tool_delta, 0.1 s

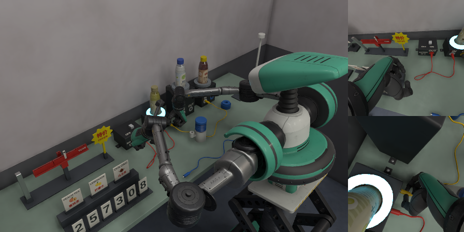R -33 986 1277, -57 80 -20, 64 59 50, 1, tips 16 35 106, 19 57 108, 7 46 62, -11 43 56, -22 42 51. L -116 819 944, 26 91 32, 94 -16 -31, 14, tips 17 -26 106, 17 -68 108, 7 -44 74, -10 -40 66, -22 -40 59. Base. Camera 1012, -1 58 81, 100 1 0

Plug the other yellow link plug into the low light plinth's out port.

R502500501500500500499t502514493i503485491m500499502r500500501l501499501 L500499500500500500501t500500500i500499500m500500500r500500500l500500499 B500500500
